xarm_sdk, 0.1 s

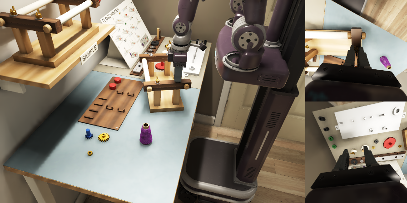R 338 -348 199, -1 0 -100, 1 100 0, 45. L 286 183 155, 0 0 -100, -21 98 0, 14. Base. Camera 177 1026 700, 19 -76 -63, -97 -26 1
right.set_servo_cartesian([337.8, -347.8, 199.2, -179.8, -0.4, 179.6])
right.set_gripper_position(409)
left.set_servo_cartesian([286.3, 182.9, 154.8, 180.0, -0.1, -167.7])
left.set_gripper_position(128)
base.move(0.0, 0.0, 0.0)

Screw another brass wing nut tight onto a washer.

right.set_servo_cartesian([337.7, -347.7, 199.3, -179.7, -0.4, 179.6])
left.set_servo_cartesian([286.2, 182.6, 154.2, 180.5, -0.1, -196.1])
left.set_gripper_position(74)
base.move(0.0, -0.1, 0.0)
